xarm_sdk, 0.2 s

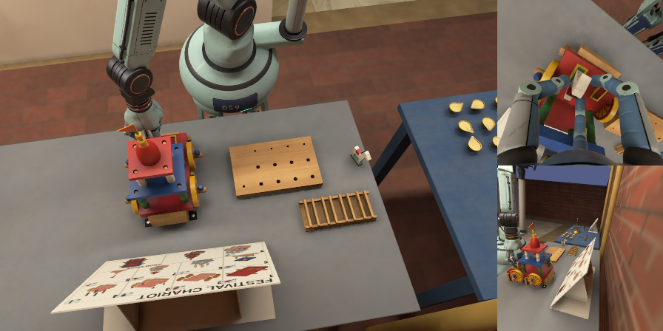R 211 -253 114, 1 -6 -100, -2 100 -6, 36, tips 0 -26 147, 22 13 147, -22 13 147. Base. Camera 777 -63 968, -45 6 -89, 15 99 -1
arm.set_servo_cartesian([211.2, -252.8, 114.0, -176.6, 0.4, -179.0])
arm.set_gripper_position(215)
arm.move_thumb(0.0, -26.1, 146.5)
arm.move_index(22.2, 13.0, 146.6)
arm.move_middle(-22.5, 13.1, 146.6)
base.move(0.0, 0.0, 0.0)

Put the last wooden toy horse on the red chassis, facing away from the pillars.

arm.set_servo_cartesian([211.5, -253.0, 144.6, -176.5, 0.5, -178.9])
arm.set_gripper_position(216)
arm.move_thumb(0.0, -25.9, 146.5)
arm.move_index(22.4, 12.9, 146.4)
arm.move_middle(-22.7, 13.6, 145.8)
